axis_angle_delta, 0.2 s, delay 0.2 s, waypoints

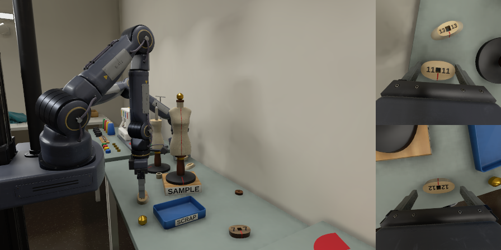R 299 -134 49, 0 0 -100, -31 -95 0, 110. L 631 185 28, 4 -34 -94, -99 -11 0, 85. Base. Camera 71 -928 429, 47 87 -17, 88 -47 0

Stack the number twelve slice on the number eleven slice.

right position: 0.0 0.0 0.0; rotation: 0.03 -0.27 0.96 0.1
left position: -0.5 -0.4 8.0; rotation: 0.07 -0.02 1.00 8.5; gripper: 8.3
base: 0.0 0.0 0.0
